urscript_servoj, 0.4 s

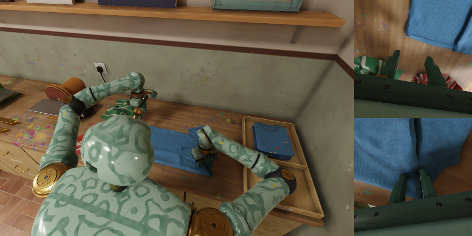R joints 93 46 -79 122 -135 119 -5, 441 -177 18, 0 0 -100, 64 -77 0, 27. L joints 118 34 -95 80 141 -117 -4, 589 205 126, -1 -1 -100, -100 0 1, 50. Torso joints 219. Base. Camera -14 -197 738, 69 23 -68, 30 -95 -1
servoj([1.6160, 0.8040, -1.3822, 2.1281, -2.3567, 2.0738, -0.0873]) # right
rq_move(192) # right
servoj([2.0555, 0.5975, -1.6500, 1.4006, 2.4604, -2.0442, -0.0761]) # left
rq_move(138) # left
set_torso([0.219])
set_base([0.000, 0.000, 0.0000])

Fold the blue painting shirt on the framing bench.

servoj([1.6178, 0.8089, -1.3831, 2.1203, -2.3540, 2.0710, -0.0992]) # right
rq_move(234) # right
set_base([0.000, 0.000, 0.0001])
